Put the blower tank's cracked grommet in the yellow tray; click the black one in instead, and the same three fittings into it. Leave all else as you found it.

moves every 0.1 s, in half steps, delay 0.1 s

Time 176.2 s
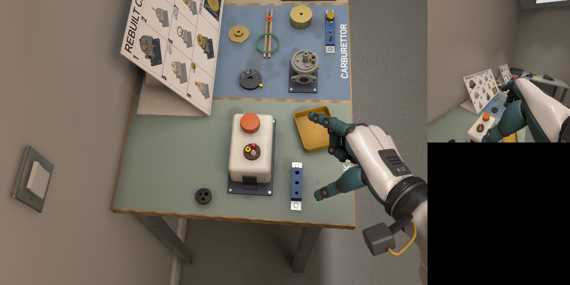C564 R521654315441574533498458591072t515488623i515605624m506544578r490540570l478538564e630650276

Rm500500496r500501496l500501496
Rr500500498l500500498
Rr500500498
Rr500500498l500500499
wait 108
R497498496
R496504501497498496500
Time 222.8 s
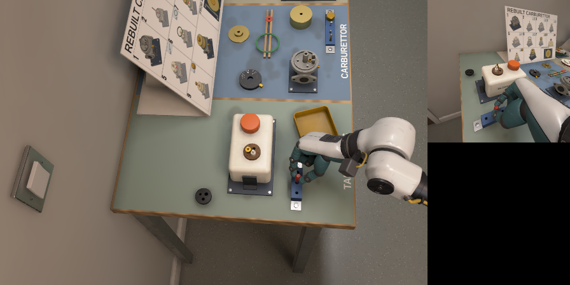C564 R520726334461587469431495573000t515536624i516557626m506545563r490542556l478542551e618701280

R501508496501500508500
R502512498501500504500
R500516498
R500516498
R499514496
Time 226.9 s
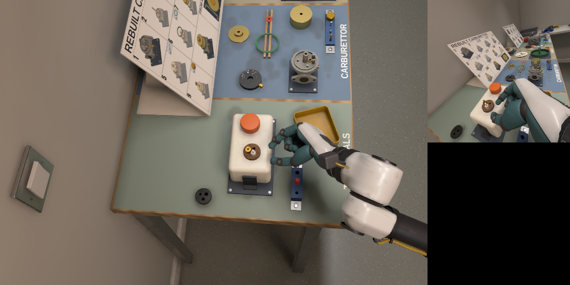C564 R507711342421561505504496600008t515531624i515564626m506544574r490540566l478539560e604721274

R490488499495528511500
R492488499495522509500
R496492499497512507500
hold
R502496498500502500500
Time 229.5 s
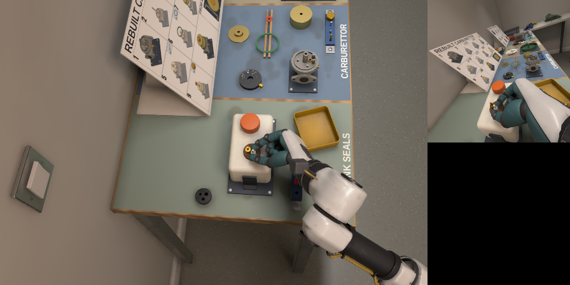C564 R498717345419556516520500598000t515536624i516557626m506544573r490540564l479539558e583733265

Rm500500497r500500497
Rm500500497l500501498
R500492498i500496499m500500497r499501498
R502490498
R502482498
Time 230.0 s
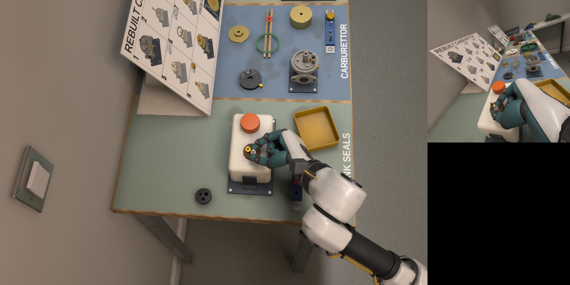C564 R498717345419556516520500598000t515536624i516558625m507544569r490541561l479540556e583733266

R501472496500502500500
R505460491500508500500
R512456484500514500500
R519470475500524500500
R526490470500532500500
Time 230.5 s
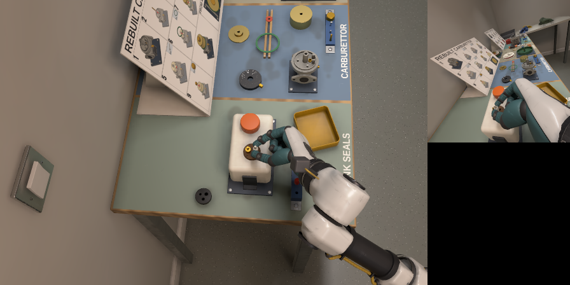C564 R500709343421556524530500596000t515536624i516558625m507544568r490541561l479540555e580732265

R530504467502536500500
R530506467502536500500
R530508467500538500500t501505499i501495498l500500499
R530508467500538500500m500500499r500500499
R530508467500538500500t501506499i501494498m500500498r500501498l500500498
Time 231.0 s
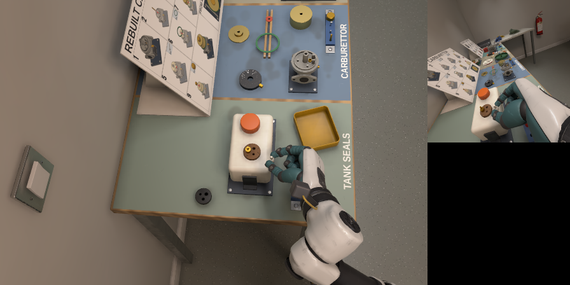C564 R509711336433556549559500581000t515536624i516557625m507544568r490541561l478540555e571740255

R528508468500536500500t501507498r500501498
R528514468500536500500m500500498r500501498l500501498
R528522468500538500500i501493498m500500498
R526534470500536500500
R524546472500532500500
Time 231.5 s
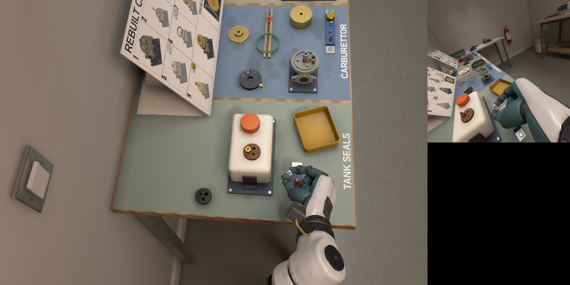C564 R517718328455556570584500555000t515537624i516557625m507544565r490542558l478541552e563744243

R517552481500522500500t501504499i500495498l501500500
R508546489500512500500t501503500i500496499m500500501r500500501l501499501
R503526495m500500502
Rt501504499r500499502l500499502
Rm500500502
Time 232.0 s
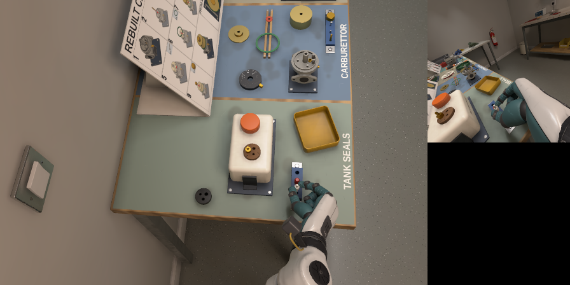C564 R519726327460556573588500548000t515536625i516558626m507544567r490542559l478540554e564747238

hold
R501498496
R501502496502500500500
R501506496504500499500
R502510498
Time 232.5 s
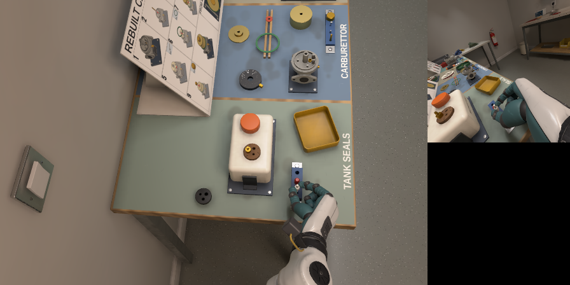C564 R519727326461555574588499548000t516536624i516558626m507544568r490541560l478540555e565748237

R502512498
R502514498
R501516496
R499516496
R500514498
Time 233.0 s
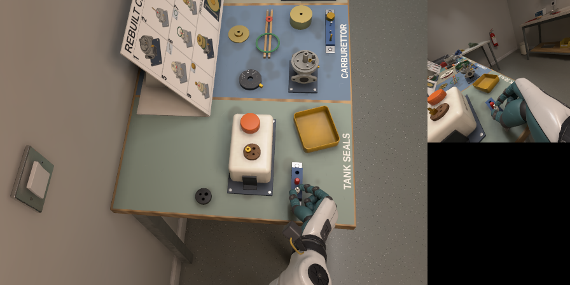C564 R520732326461555574588499548000t516536624i516558626m507544568r490541560l478540555e567749235

R500508498
hold
hold
hold
R502496498t500502499i500498499
Rt501500500i500499500
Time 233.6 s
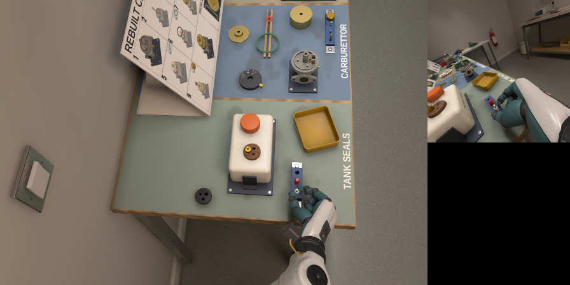C564 R520733326461555574588499548000t515536624i516558626m507544568r490541560l478540555e568749235

Rt500498500i500502500
Rt500496500i499504500
Rt499494500i499506500m500500502r500500501l500500501
Rt500496500m500499503r500499503l500500502
Rt500498500m500499504r500499504l500500503
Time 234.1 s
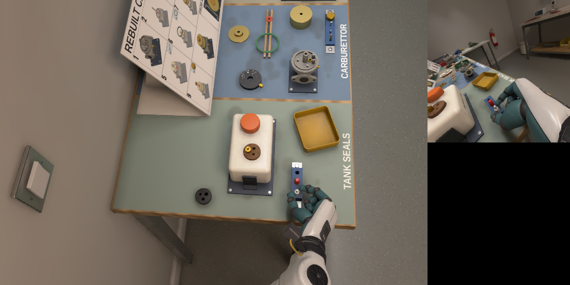C564 R520734326461555574588499548009t515530624i515564626m507544570r490541562l478540556e568749235

Rr500499503
R500488498m499500502r500500502
R500476498m499500502r500500502l501500501
R494458501500498500500l501500501
R485444508500494500500
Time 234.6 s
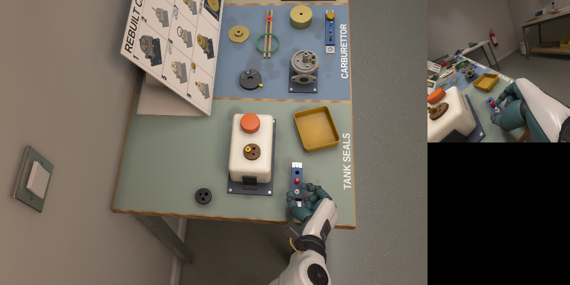C564 R519729327460555574588499548009t515530624i515565626m506543574r490540566l479540558e566748236

R469436521500488500500l500499501
R451438535500480500500
R442442543500476500500
R442444545500476500500
R449452538498480500500
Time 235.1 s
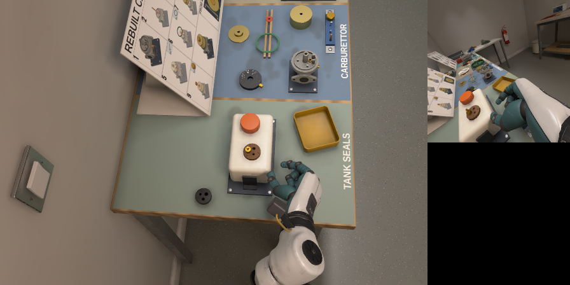C564 R506715336449555565578499562009t515530624i515565626m506543574r490540566l478539559e556740247

R460460528500482500500
R474474516500488500500
R489486506
hold
hold
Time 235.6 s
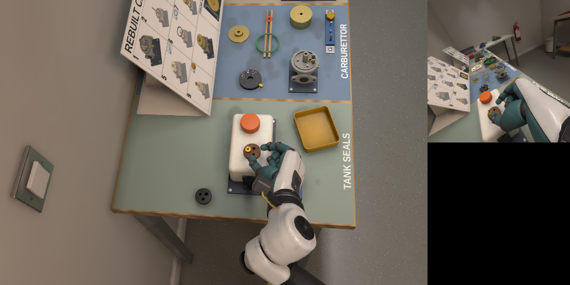C564 R500710340443556560573500569009t515530624i515565626m506543574r490540566l478539559e552735251

R488500512
R473506526
R471518526
R482528517
R493526507
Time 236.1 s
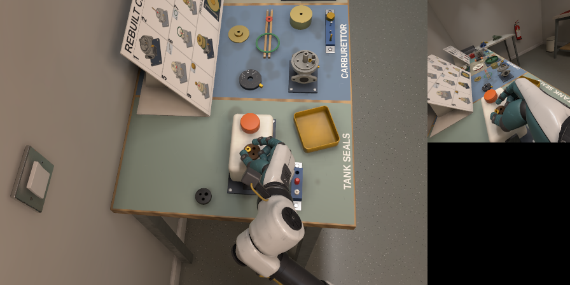C564 R495714346443556560573500569009t515530624i515565626m506543574r490540566l478539559e550733252

R500518500
R502508498
hold
Ri500499499
hold
Rt500505500i501494500
Ri500496500
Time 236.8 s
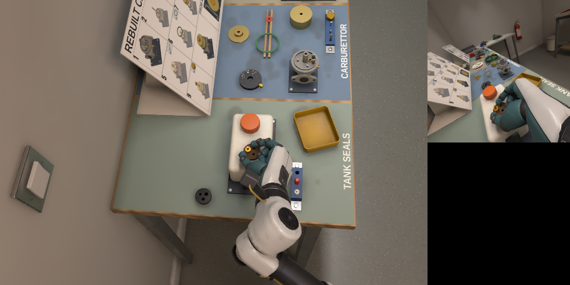C564 R495717346443556561573500569009t515530624i515564625m506543574r490540566l478539559e551734251

Ri500495500
Rt500504500i500495500
Rt499500500
Rt500499500i501496500
Rt501505498i501495498m500500499r500500499
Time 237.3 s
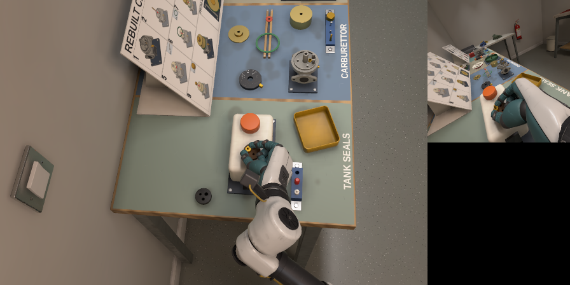C564 R495717346443556561573500569002t515533625i516558626m506543574r490540566l478539559e551734251

Rt501508498i501494498m500500497r500500497l501501498
Rt500506499i500497499
Ri500496499m500500497r500500497l501500497
Rt500504499m500500497r500501498l500500498
R500494498t501504499r500501498l500500498
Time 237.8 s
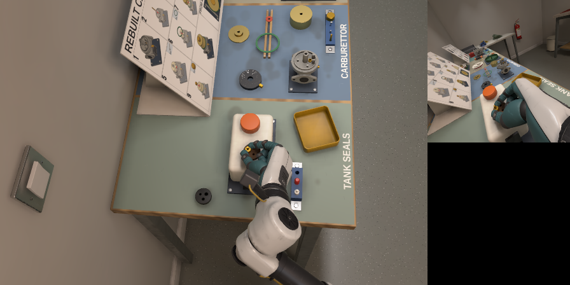C564 R495717346443556560573500569001t515535624i516558626m506544571r490540563l479539557e551734251

R500490498
R499482496
R499468496
R501450496
R502438498
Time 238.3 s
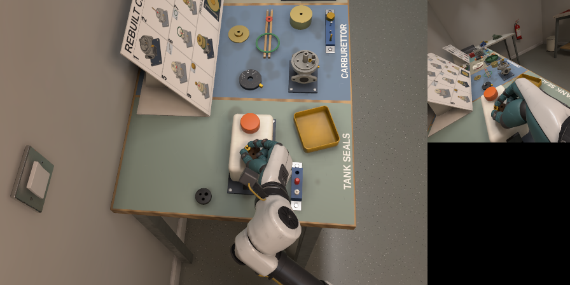C564 R494713346443556560573500569001t515535624i516558626m506544569r490541561l479540555e549732252

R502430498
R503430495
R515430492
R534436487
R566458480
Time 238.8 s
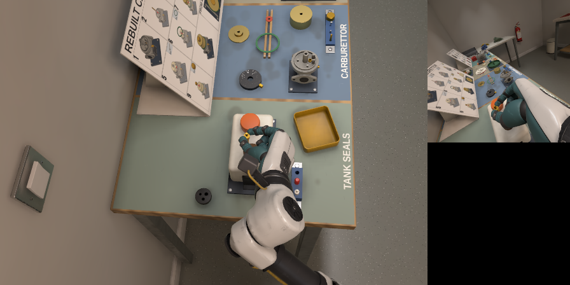C564 R497696345443556560573500569001t515535624i516558626m506544569r490541561l479540555e545725257

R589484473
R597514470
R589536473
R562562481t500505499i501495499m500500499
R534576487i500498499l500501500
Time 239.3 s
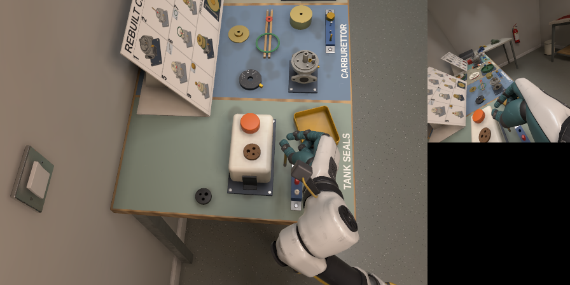C564 R518698339443556561573500569000t516538624i516554625m506543569r490541561l479540555e570735260

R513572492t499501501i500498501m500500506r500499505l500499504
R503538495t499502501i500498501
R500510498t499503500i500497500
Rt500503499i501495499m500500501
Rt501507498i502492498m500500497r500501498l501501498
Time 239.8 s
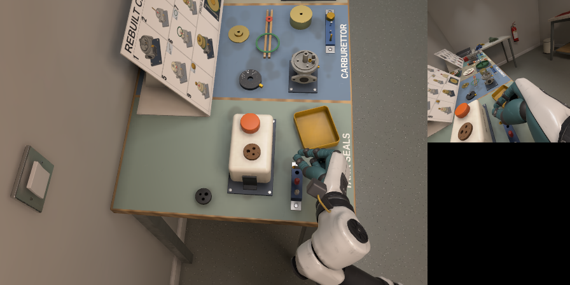C564 R521711339443556560573500569000t515540625i516553626m506543574r490540566l478539559e577739257

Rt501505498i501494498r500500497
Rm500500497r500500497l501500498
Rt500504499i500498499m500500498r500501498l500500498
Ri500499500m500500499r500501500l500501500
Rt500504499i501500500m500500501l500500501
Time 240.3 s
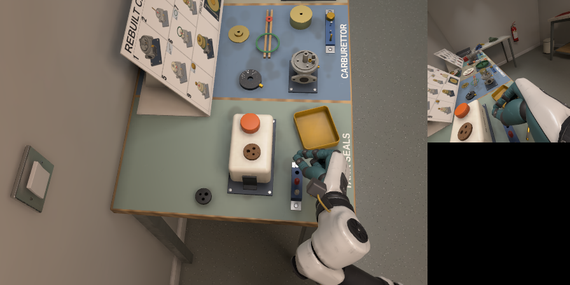C564 R521711339443556560573500569000t515539625i517549625m506543570r490541562l479539556e577739257

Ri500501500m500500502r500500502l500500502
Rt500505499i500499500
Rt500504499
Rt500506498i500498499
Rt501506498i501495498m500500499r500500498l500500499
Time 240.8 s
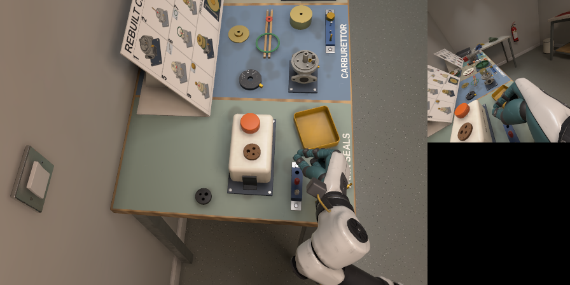C564 R521711339443556560573500569000t515540625i517552626m506543572r490541564l479540558e577739257

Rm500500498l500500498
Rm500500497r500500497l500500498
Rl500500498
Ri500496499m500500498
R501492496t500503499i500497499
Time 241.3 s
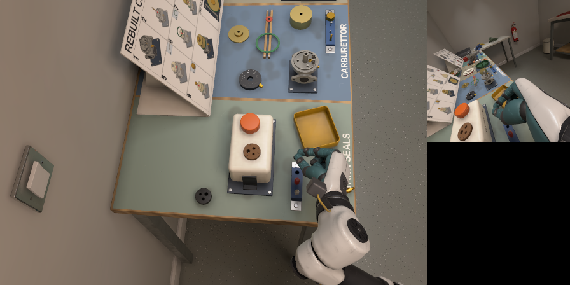C564 R521711339443556560573500569000t515541624i517552626m506543569r490541561l478540555e577739257

R501484496t500494500i499506501m500500501r500500501l501500501
R499474496t500481500i499519501m500500504r500500502l501499502
R500472498t500475500i498526500m500500506r500500505l501499503
R500476498t500480500i499520499m500500502r500499503
R502484498m500500502r499500502l500500502
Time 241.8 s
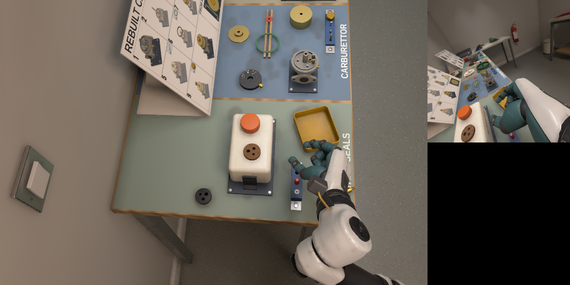C564 R521706339443556560573500569027t515518624i515576626m506543573r491540565l479539558e575737259

R501492496t500497500
Rr500500501
hold
Ri500499500
B497496504
B493490510
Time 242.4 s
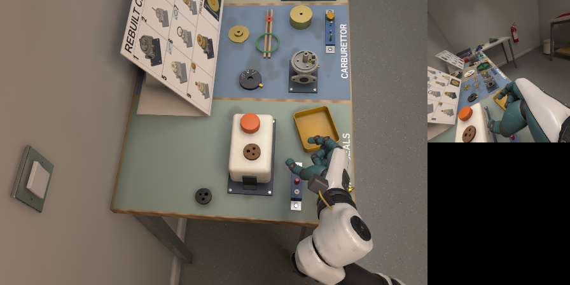C564 R521706338443556560572500569031t515515624i515579626m506543574r490540566l479539559e575737259

B488484516
B484479520
B480473525
B477468530
R500496498 B475466533
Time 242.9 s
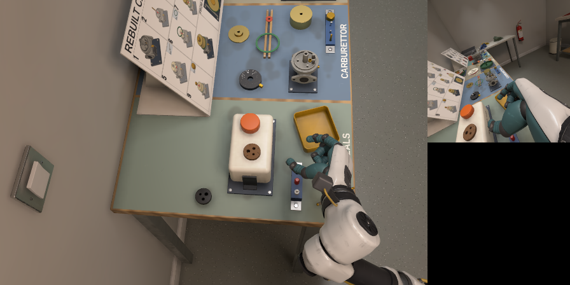C564 R521705339438556555567500575031t515515624i515578626m506543574r490540566l479539559e582737265

B473464535
B472462536
B472460537
B473461537
B474462536
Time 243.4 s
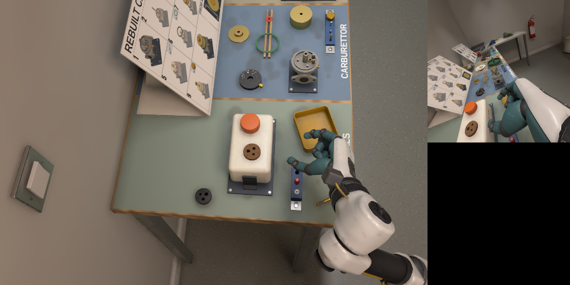C564 R521705341431556547556500583031t515515624i515578626m506543574r490540566l479539559e590737275

B475465534
B477469530
B480474526
B484478521
B488484515
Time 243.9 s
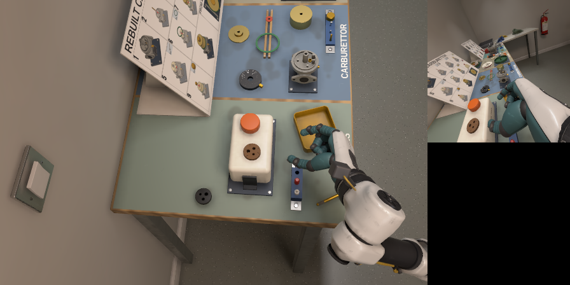C564 R520705342427556539546500589031t515515624i515578626m506543574r490540566l479539559e596737284

B493490510
hold
hold
hold
hold
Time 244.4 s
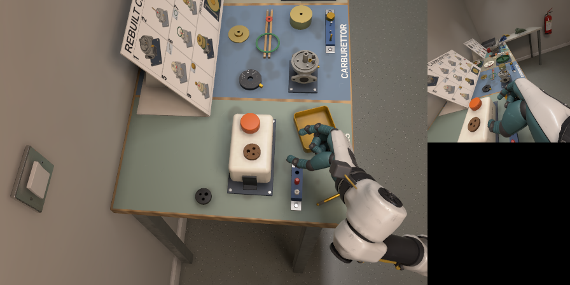C564 R519705342426556538545500589031t515515624i515578626m506543574r490540566l479539559e596737285

hold
R504496499
Rt501498501i500504501
Rt500489501i499513501
Rt500480500i500521499
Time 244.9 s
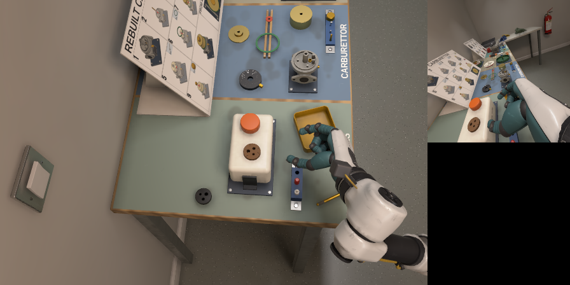C564 R520705342426556538545500589038t515511625i515584627m506543574r490540566l479539559e597737285

Rt500477498i500521497
hold
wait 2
Rt500499500
hold
R499494496500498500500t500505501i500491501
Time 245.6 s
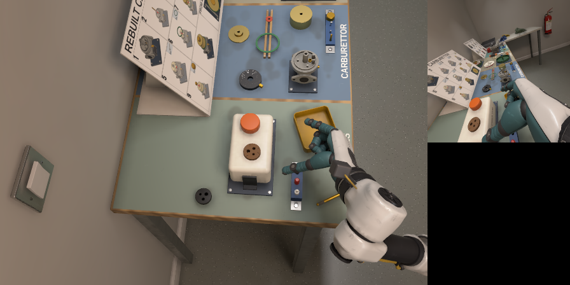C564 R520705342426556538545500589071t515488623i515605624m506543574r490540566l479539559e597737285

R495482497503492495500t500513501i500484500
R491466495508482489500t500514501i500485496
R486454498512472482500i500486487
R480448503515464478500i501488484
R477444505519458475500t500501497i501490488
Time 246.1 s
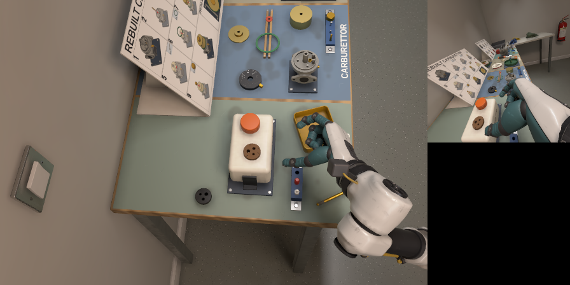C564 R516698342427562528527488596043t515503625i515579612m506543574r490540566l479539559e595733291

R474444504521454475500t501506493i502490495
R476446501523452474500t501511484i501490499
R478452501525452474500t501511484i501495500
R480458501525454474500t500509489i500496500
R480460501525452476500t500509496i500497500
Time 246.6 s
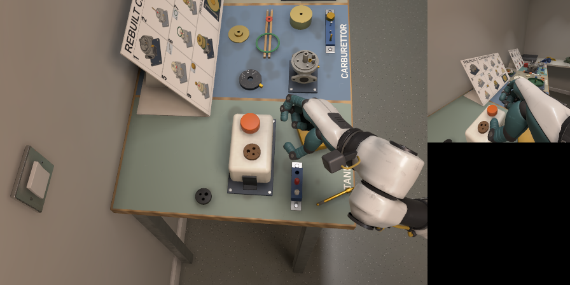C564 R510686343435575513481468593024t516517607i517568608m506543574r490540566l479539559e595722302

R484464500523452478500t501511499
R488468500525454480500t500506498i501493497m500500499r500500499l500500499
R490474497525454480500t501500500i500499500m500501500r499500500l500500501
R491480495526452482500t501501501i500501501l500500501
R495484495526452484500t501502501m500500501
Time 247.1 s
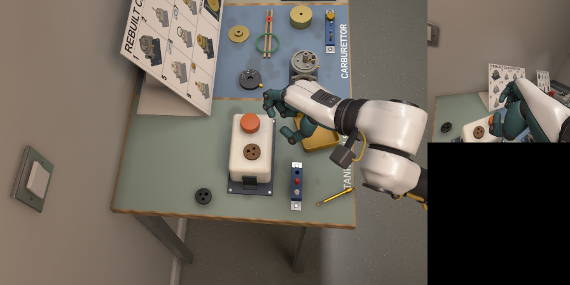C564 R507680343447585505438457566014t517525606i518564607m506544574r490540566l479539560e598712309

R497486494526452484500t501509497i502491496m500500499r500500498l500501498
R501492494524452486500t500502500i500501500m500499500r501500500l501500500
R503496492525452488500i499503501
R507502491527452490500m500500501r500500501l500500501
R509506491525452490500
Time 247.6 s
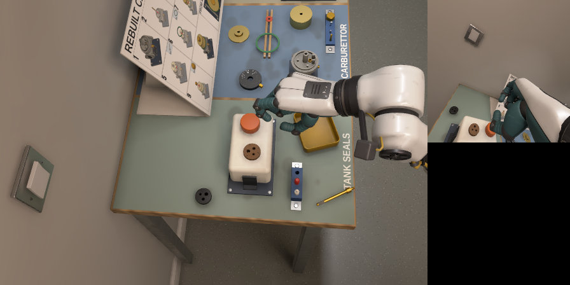C564 R507680342456590504413456522010t518529607i518565608m506543574r490540566l479539560e602704315

R513510490525452490500
R516514488525452492500
R518520487523452495500
R520524487521450495500
R525528488522450497500
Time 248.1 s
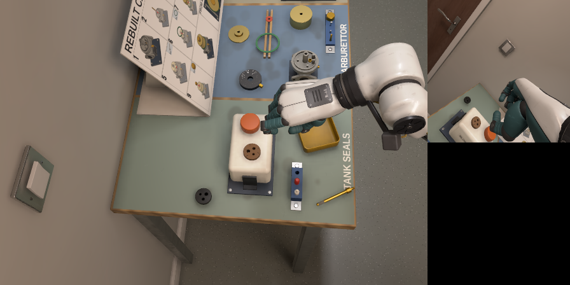C564 R511685339460592506411463473011t518529607i517566608m506543575r490540566l478539560e607699318

R528532486524450499500
R530538486522450499500
R532542485520448499500
R532546485520448501500
R536550485521448503500
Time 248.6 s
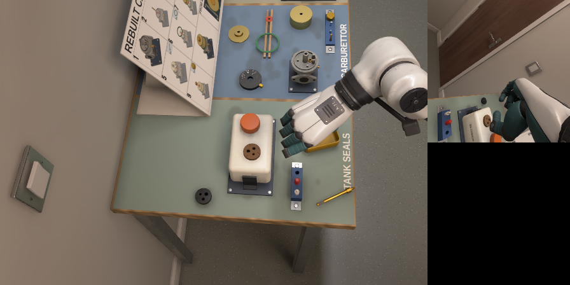C564 R518696336458590505434473430011t518529607i517566608m506543575r490540566l478539560e614697320

R538552484519450503500
R540554486517448506500
R540556486517448508500
R540558486517448508500
R542558486516450510500
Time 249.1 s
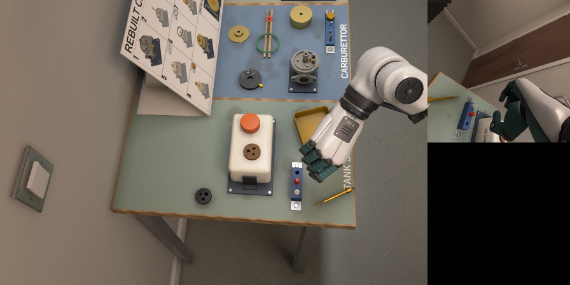C564 R528712333452588499474484405011t518529607i517566608m506543575r490540566l478539560e620697321

R544560484514448512500
R546560485514450512500
R546560485514450512500
R543556488512452512500
R537550489508458513500
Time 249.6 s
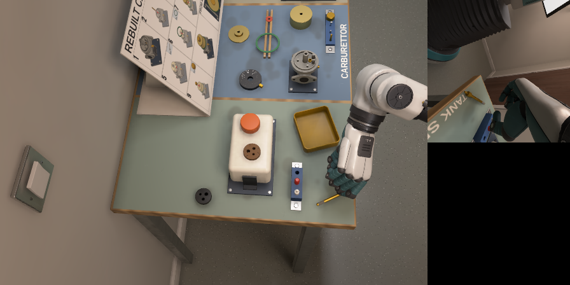C564 R539728329445582485520496402011t518529607i517566608m506543575r490540566l478539560e625699321

R529538488505468509500
R521524489503478506500
R511510492
R504500497500496502500
R502496498
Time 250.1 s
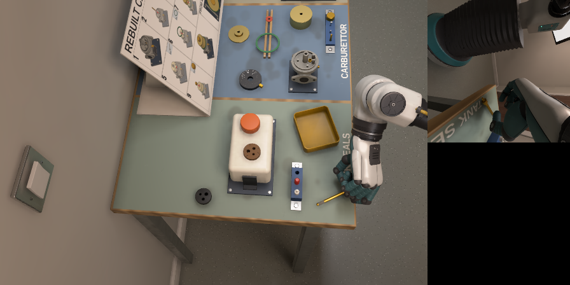C564 R543734328444580478537500407011t518529607i517566608m506543575r490540566l478539560e625701320

hold
hold
R508506499502502498500
R514518502502504498500
R516524502
R514522502500502500500
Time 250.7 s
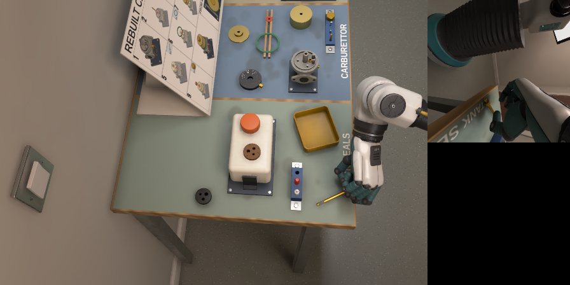C564 R545737328444580479536500407011t518529607i517566608m506543575r490540566l478539560e628700320

R508520499500502500500
R504516497
R502510498
R502506498
hold
